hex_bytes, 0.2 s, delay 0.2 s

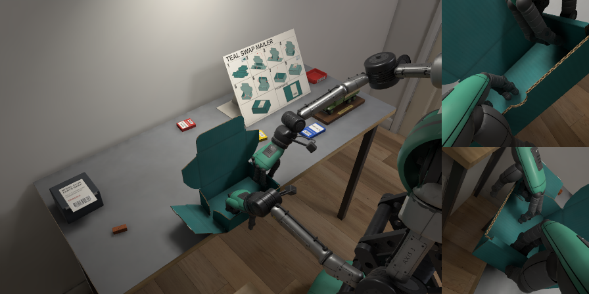R 151 878 843, -3 100 1, -79 -2 -61, 3, tips 15 36 123, 24 55 124, 6 54 124, -11 43 56, -22 42 51. L 70 906 723, -6 100 6, 50 8 -86, 78, tips 15 0 125, 24 -93 125, 6 -93 126, -10 -41 66, -21 -39 60. Base. Camera 919, 0 65 76, 100 0 0

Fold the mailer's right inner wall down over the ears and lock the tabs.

7F980482F807899802FFF8178127F67F47D17E6806843847800800800800800800800800800800800800258800800800800800800800800800800800800800800800800800800
